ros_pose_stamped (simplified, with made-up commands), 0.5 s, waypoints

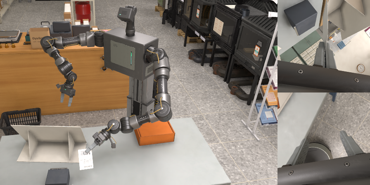R 426 -300 1003, 34 0 -94, -1 -100 0, 72. L 705 207 1028, 90 -19 -40, 44 49 75, 0. Base. Camera 1517 1112 2162, -70 -49 -52, -59 81 4
right_pose: {position: {x: 0.4259, y: -0.3003, z: 1.0033}, orientation: {x: 0.985, y: -0.003, z: 0.172, w: 0.001}}
right_gripper: {position: 0.0718}
left_pose: {position: {x: 0.7046, y: 0.2072, z: 1.0279}, orientation: {x: 0.464, y: 0.695, z: 0.201, w: 0.512}}
left_gripper: {position: 0.0003}
base: {forward: 0.0000, left: 0.0000, turn_left: 0.000}

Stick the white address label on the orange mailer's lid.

right_pose: {position: {x: 0.4248, y: -0.2987, z: 1.0033}, orientation: {x: 0.985, y: -0.002, z: 0.172, w: 0.001}}
left_pose: {position: {x: 0.7024, y: 0.2072, z: 1.0281}, orientation: {x: 0.466, y: 0.694, z: 0.199, w: 0.512}}
left_gripper: {position: 0.0000}
base: {forward: -0.1198, left: -0.0159, turn_left: 0.271}
